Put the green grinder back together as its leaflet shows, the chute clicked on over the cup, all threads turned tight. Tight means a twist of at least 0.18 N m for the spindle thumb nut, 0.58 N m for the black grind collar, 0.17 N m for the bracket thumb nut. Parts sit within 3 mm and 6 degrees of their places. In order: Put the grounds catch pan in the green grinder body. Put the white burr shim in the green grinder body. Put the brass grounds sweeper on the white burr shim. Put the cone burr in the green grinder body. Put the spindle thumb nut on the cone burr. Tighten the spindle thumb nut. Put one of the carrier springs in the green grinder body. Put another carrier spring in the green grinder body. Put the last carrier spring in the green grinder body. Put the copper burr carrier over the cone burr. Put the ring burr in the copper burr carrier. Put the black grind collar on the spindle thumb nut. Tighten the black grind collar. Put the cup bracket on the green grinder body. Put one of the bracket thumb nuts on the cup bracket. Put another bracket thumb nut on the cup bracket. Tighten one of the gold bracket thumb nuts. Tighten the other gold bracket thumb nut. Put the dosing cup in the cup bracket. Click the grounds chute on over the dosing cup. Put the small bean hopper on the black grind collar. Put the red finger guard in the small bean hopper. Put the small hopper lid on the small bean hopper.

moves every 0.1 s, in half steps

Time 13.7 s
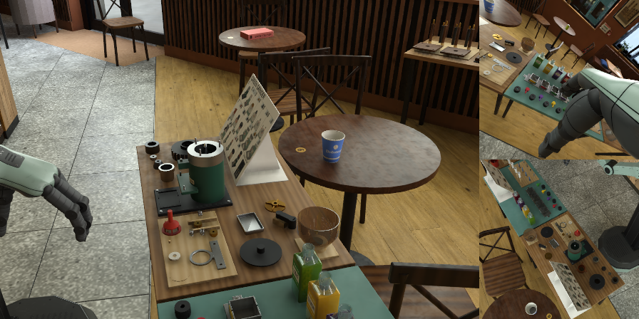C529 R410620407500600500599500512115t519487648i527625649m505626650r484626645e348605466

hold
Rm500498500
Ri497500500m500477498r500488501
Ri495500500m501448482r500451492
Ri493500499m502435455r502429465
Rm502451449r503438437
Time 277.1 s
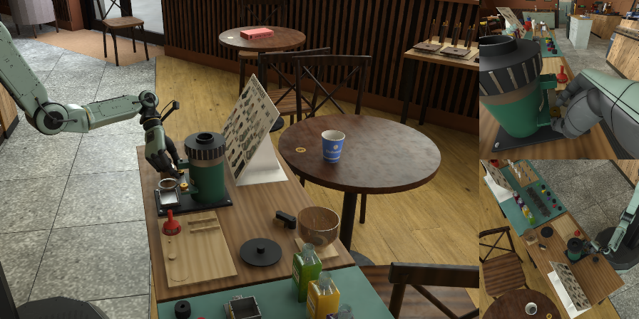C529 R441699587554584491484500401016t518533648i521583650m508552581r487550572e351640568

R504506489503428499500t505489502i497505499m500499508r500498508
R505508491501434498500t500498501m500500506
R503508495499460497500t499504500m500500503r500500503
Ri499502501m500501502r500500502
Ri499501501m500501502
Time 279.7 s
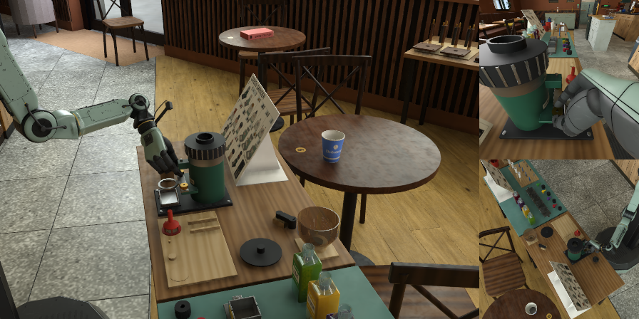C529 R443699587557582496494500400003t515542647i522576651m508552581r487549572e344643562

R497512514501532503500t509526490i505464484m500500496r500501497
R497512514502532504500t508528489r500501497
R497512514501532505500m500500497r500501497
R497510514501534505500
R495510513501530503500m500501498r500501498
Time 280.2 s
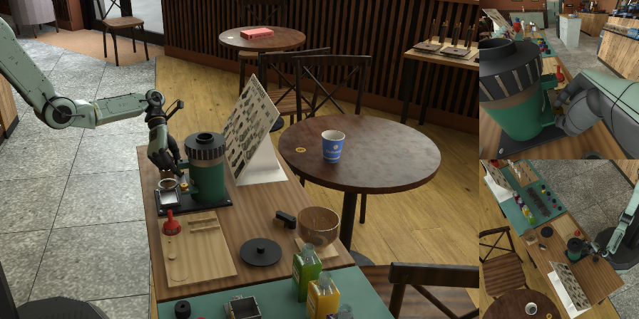C529 R443699588553582480465501406001t512545645i524577652m508552577r487551568e356637573

R493510512501518503500
hold
hold
R493510505t507516495i501473491
R493510500t502504499i500494498
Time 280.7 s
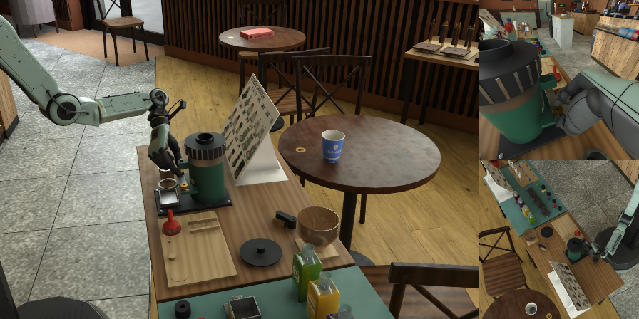C529 R443699588552582478461501408001t512545645i525578652m508553576r486551567e359635575

R494510499t500499500i500501500
R494508494i499501500
R494508494t500499500i499501500
R496508495501500503500i499502500
R496502495501490503500t501498500i499505500
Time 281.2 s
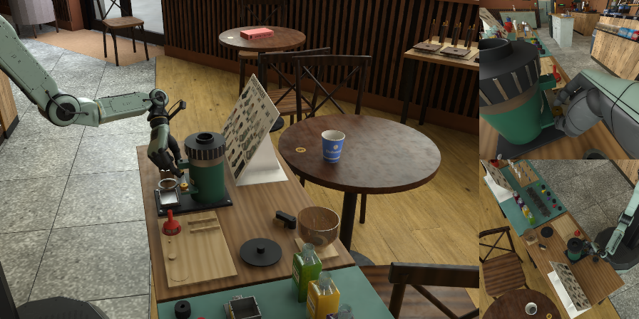C529 R443699587552583479462501408005t511541646i526579651m508553576r486551567e359636574

R495496493499478502500t504491501i497509499m500499505r500498505
R487486490500468500500t507487502i496509499m500500507r500497507
R479476488501462498500t509487503i495504499m500500507r500497508
R480480491498472499500t505494502i497498499m500500507r500499507
R492492498498488499500t502500501m500500506r500500505
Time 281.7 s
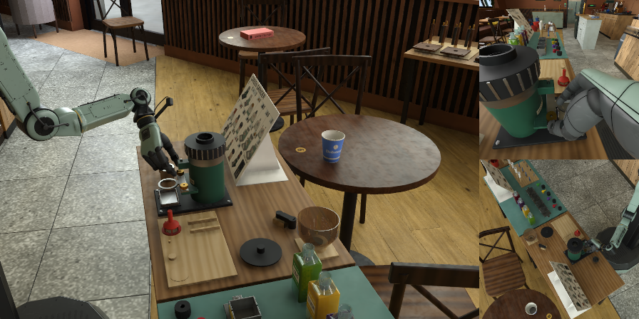C529 R439695585555583493486501401022t520527649i520585650m508552585r487548577e346642564

R501500503i500497500m500499504r500501504
Ri500498500m500500503
Rt500498500i500501500r500500501
R494498506497494505500t500494500i499505500
R490496517496484511500t500491500i499509500
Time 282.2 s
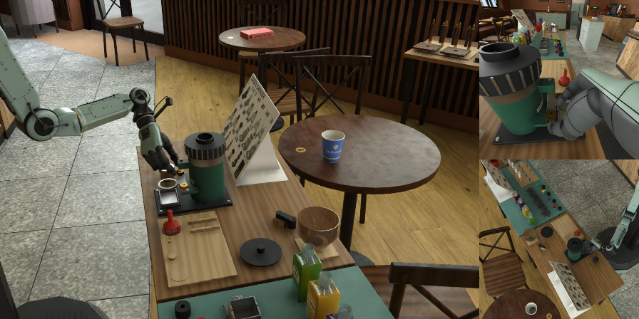C529 R439695587553584494490499400024t519526649i520587650m508552589r487548580e345643563

R487496531493474517500t500489500i499510500m500500501
R483500541489464524500t500489500i500511500
R480502546490458526500t500489500i500510500
R479502548492456526500
R480502546495456525500
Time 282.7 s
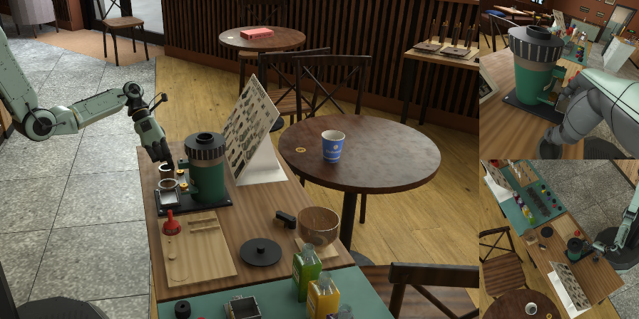C529 R433695599534594502528492404046t519511649i519601650m508552590r487548579e343643564

R480502546498454524500
R481504545500456523500
R482504543501458522500
R488510530502472513500
R493520512501488505500
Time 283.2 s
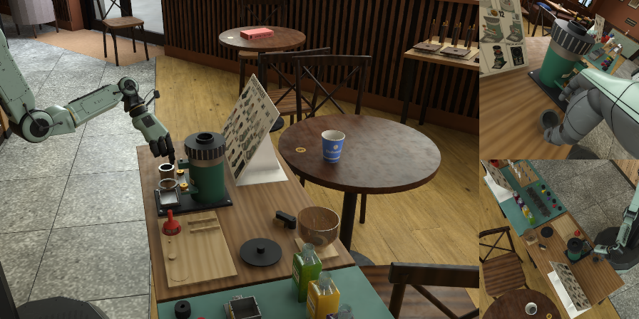C529 R428698610515598510559499419047t520510649i519602650m508552590r487548579e341644562

R498516503
hold
hold
R499516497502498501500
R499530495
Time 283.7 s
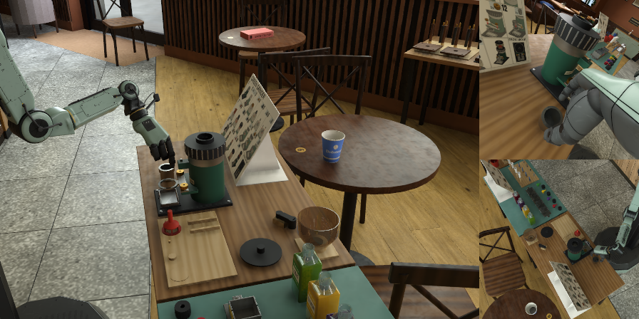C529 R428702610514598511560501420047t520510649i519602650m508552590r487548579e340644562

R500538496
R498538499
R500528500
R500516500
R500508500
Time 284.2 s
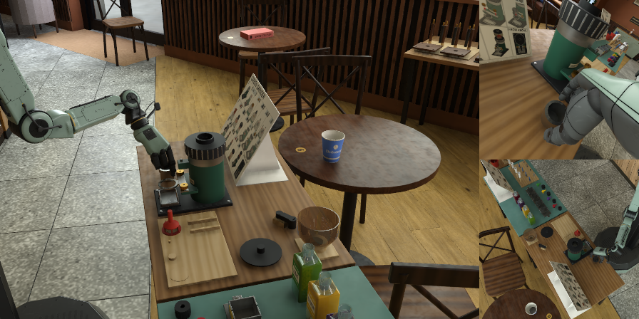C529 R428709610514598511560501420047t520510649i519602650m508552590r487548579e340644562

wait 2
Rt500503500i500499500
Rt500507500i500496500
hold
Rt500505500i500496500
Rt500504500i500495500
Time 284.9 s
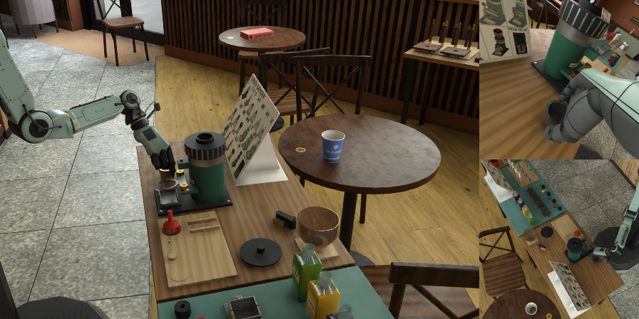C529 R428709610514598511560501420039t520517649i519598650m508552590r487548579e340644562

Rt500504500i500495500
Ri500495500
Rt500503500i500495500
Rt500499500i500494500
Rt500503499m500500499
Rt501512498i502489498m500500497r500500497
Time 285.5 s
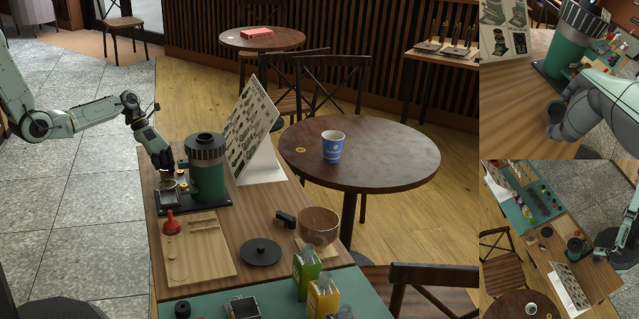C529 R428709610514598511560501420033t519519648i519591650m508552589r487548579e340644562

Rt501521497i502483497m500499496r500500496
R500498500t502521497i503482496m500500496
R500488500t501522496i502480496m500500496r500500497
R499474497i503479496m500500496r500500497
R503456483m500500496r500500497
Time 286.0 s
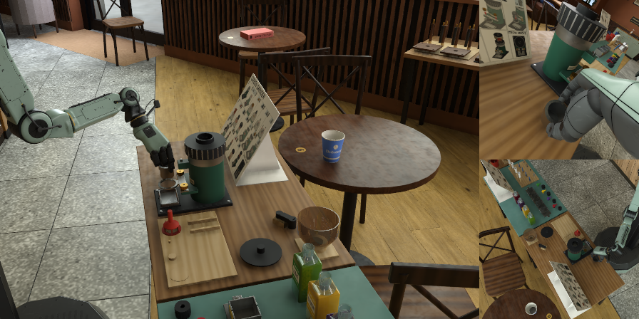C529 R428705609514598511560501420030t519521648i520590650m508552583r487548574e340644561

R506442466500502500500m500500496r500501497
R512432440m500500496r500501497
R517428415500504500500
R519440398t502522496m500501497r500501497
R521458392500504500500
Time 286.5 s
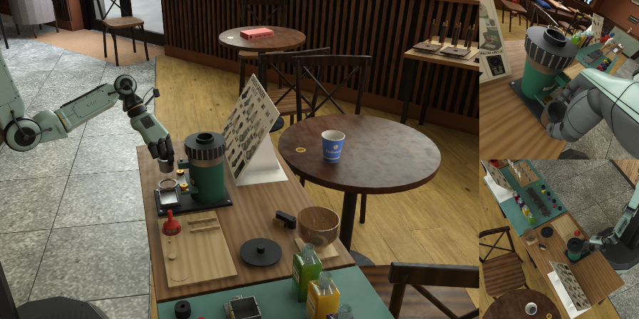C529 R431688588513598512559502419031t519521648i520590650m508553578r487550569e335645553

R521476395498504499500
R518492409498504499500m500501498r500501498
R509510445
R503520479
R502516497
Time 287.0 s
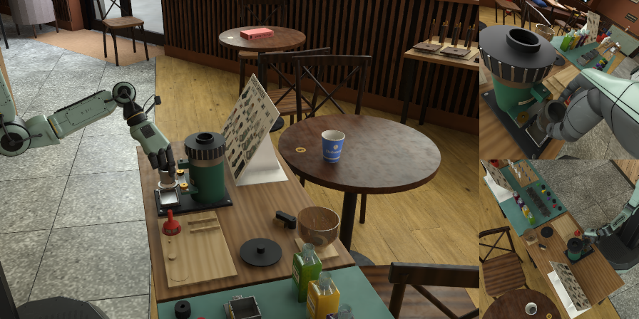C529 R434689572514598512557502418031t519521648i520590650m508554575r487551567e331646548

hold
R499500502498502499500
R500500500
hold
hold
R498506499
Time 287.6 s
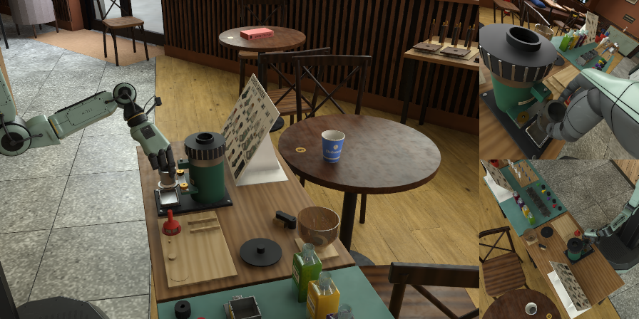C529 R435689572514598510556501417031t519521648i520590650m508554575r487551567e331646548

R498510499
R498514499
R498516499
R500518500
R500516500
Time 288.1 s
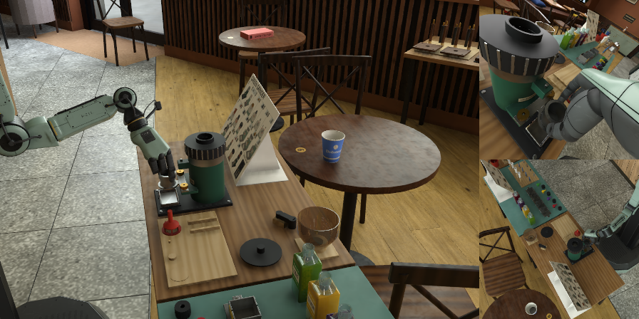C529 R434693572514598510556501417031t519521648i520590650m508554575r487551567e330646548

R500514500t503522496i502480496r500501500
R500516500
R500518500
R500516500
R500514500
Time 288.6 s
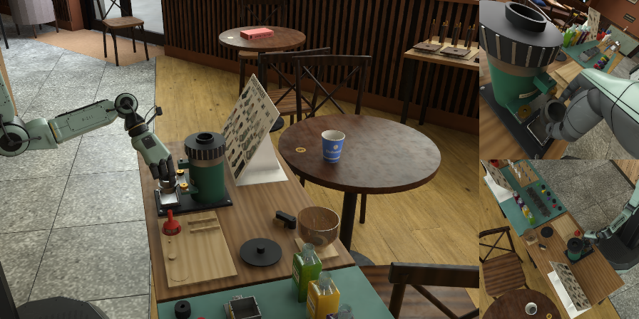C529 R434698572514598510556501417031t520521649i519590650m508554575r486552567e330646548

R498512499
R498508499
R500502500
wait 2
Rt500511499i501490499
Rt501500500i500499500
Rt500499500i500501500
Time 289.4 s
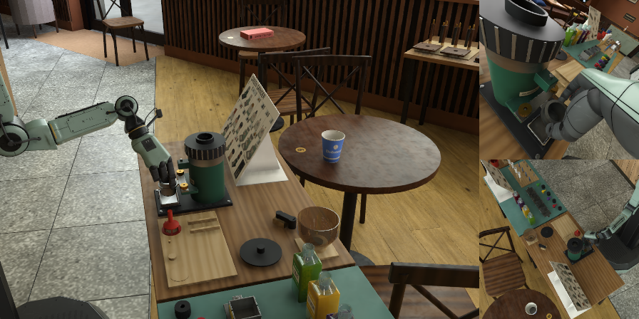C529 R434699572514598511556501417033t520520649i519591650m508554575r486552567e330646547

hold
Rt500499500i500501500
hold
Rt500495500i500505500m500500501r500500501
Rt500494500i501507500m500499506r500498505
Rt499495500i500506500m500499507r500499506
Rt499499500i500502500m500500507r500499506
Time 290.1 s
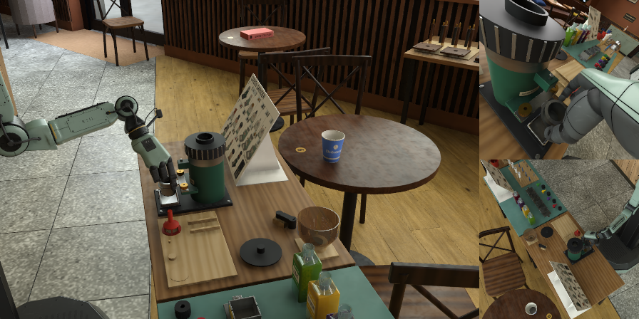C529 R434700572514598510556501417043t520514649i519599650m508553581r487551572e330646547

Rm500500507r500499506
Ri500499500m500500507r500499506
Rr500498505
hold
R500490500m500500501
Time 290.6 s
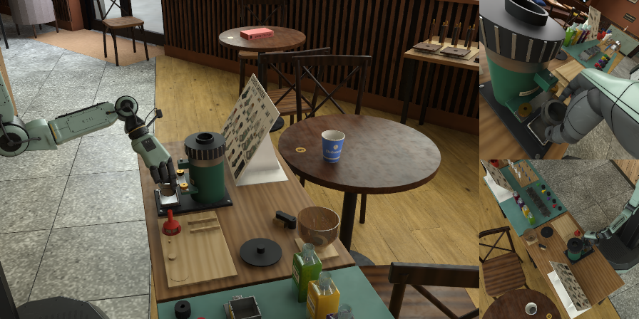C529 R434699572514598510556501417042t519514649i519598650m508553589r487548579e330646547

R500474500
R500466500
R500468500
R500478500
hold
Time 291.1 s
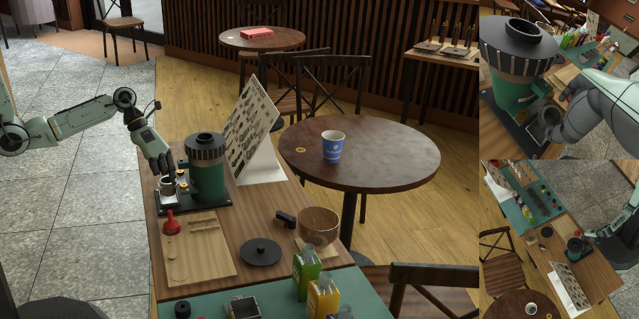C529 R434692572514598511556501417042t519514649i519598650m508553589r487548579e330646548

hold
hold
R512488491499490502500t500504500i500497500
R526476483498478503500t500507500i500493500
R542464471496466502500t500510500i500490500
R553458464496456502500t500511500i500489500
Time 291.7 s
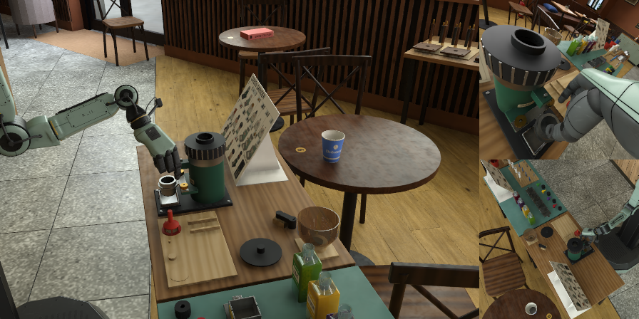C529 R439687568511599511568501427033t519520649i519592650m508553589r487548579e332646548

R560454460497452505500t500510500i501489500
R562452460498452503500t500508500i501494500
R561454459498452503500t500503500i500495500
R560454460499450502500t500499500i500499500
R562452460501450503500t501504499i501493499m500500499r500500499
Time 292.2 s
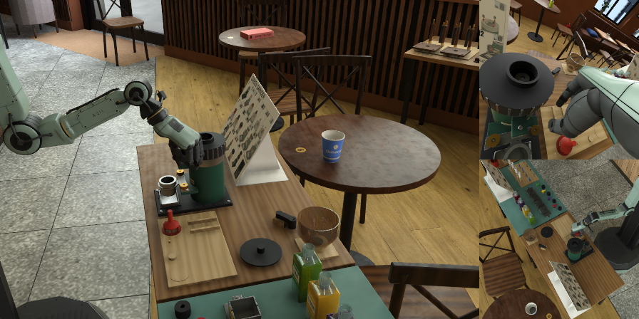C529 R456675557501599512594503466018t519530649i520582650m508553589r487548579e344644547

R565450454501448503500t500502500i500499500m500500501r500500501
R568448454502444504500t501505499i501495499m499500500r500500499
R569448452504442505500t500500501i500502500r500500501
R569446452505444503500t500499500
R565448454505448503500
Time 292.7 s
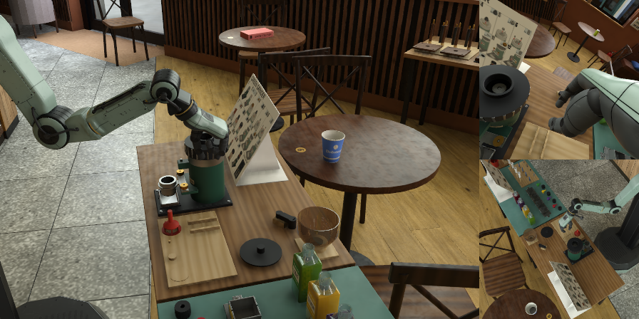C529 R474661545490599513598507518014t520533649i521579650m507553589r487548580e372635538

R561452459507450504500i499501500
R555458465508456502500
R548462468506462501500
R545466470506466501500
R538468474506470501500
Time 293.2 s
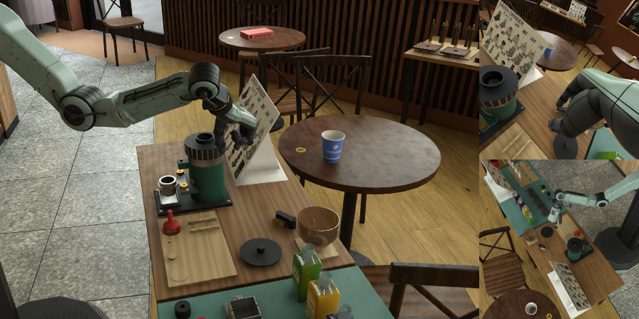C529 R488650535482597513582508557015t520532648i520580650m507553589r487548580e396615526

R534474478506474501500
R530476480506476501500
R529478482504478500500
R525482484504482500500
R519488488504486500500
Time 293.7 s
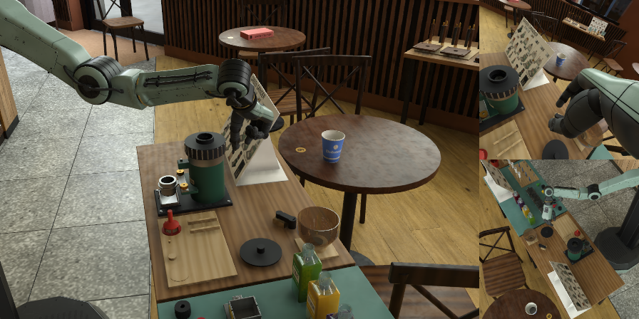C529 R496643529477596514567505574015t520532648i520580650m507553589r487548580e411594520

R508494493501492498500
hold
hold
hold
R500500500 B501500500
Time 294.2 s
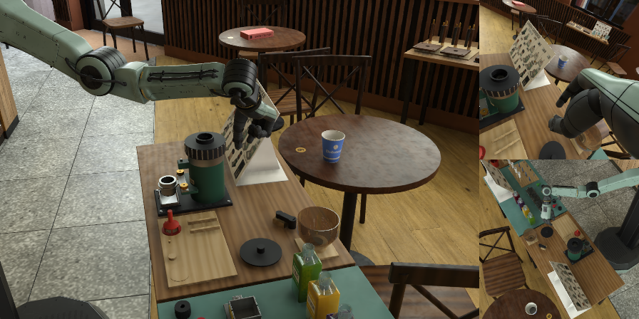C529 R497643528477596513564504577015t520532648i520580650m507553589r487548580e412590519

B508500500
B521500500
B534500499
B543500499
B547500499
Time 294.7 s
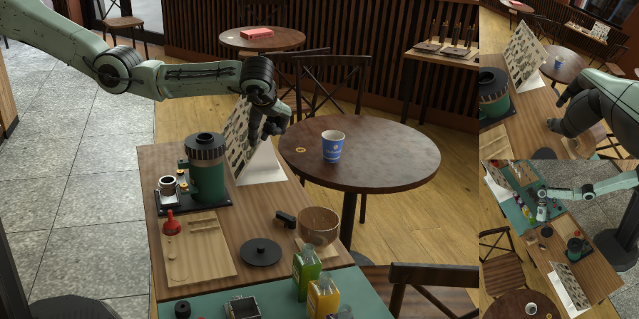C529 R510642532478597514564504577015t520532648i520580650m507553589r487548580e425590522

B545500499
B536500499
B524500499
B511500500
hold
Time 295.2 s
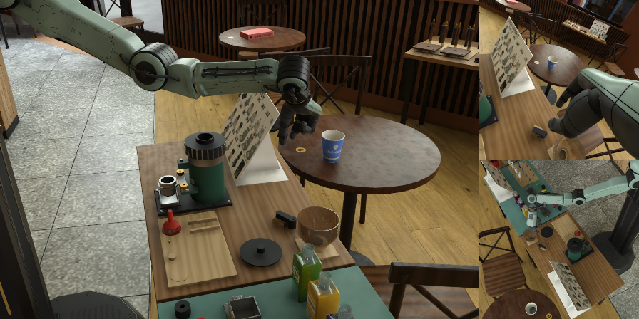C529 R527643535477596513564505577015t520532648i520580650m507553589r487548580e442590526

hold
hold
hold
hold
R499494502
